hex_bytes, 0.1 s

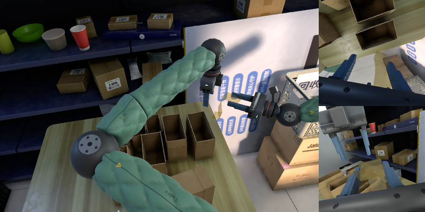R 243 639 680, -87 -1 49, 49 0 87, 48. L 144 620 681, 0 100 0, 40 0 92, 68. Camera 979, -6 69 72, 100 9 0

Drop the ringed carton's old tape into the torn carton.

8008017FF7FF800800A8179A8977D68077FE8505FD
